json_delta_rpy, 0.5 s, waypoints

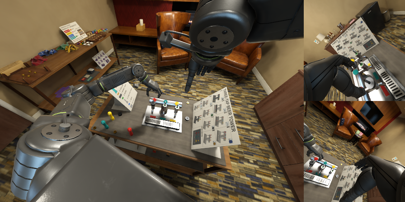R 407 56 569, 0 0 -100, 100 0 0, 81, tips 13 -10 103, 18 89 104, 3 90 105, -11 90 102, -24 88 86. L 518 254 286, -1 0 -100, -40 92 1, 54, tips 12 -6 104, 20 -73 105, 5 -72 105, -8 -34 55, -18 -33 50. Base. Camera 121 40 773, 56 32 -77, 49 -87 0

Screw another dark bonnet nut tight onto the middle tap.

{"right": {"position": {"x": -0.2, "y": 4.5, "z": 0.0}, "rotation": {"roll": 0.1, "pitch": -0.1, "yaw": 0.0}}, "left": {"position": {"x": -1.0, "y": 1.7, "z": 0.0}, "rotation": {"roll": -0.7, "pitch": -0.3, "yaw": -0.4}, "thumb": {"thumb_x": 0.1, "thumb_y": 0.5, "thumb_z": -0.1}, "index": {"index_x": 0.0, "index_y": -0.7, "index_z": 0.4}, "middle": {"middle_x": -0.1, "middle_y": -0.7, "middle_z": 0.0}, "little": {"little_x": 0.2, "little_y": 0.0, "little_z": 0.1}}, "base": {"forward": 5.7, "left": -21.6, "turn_left": 0.0}}
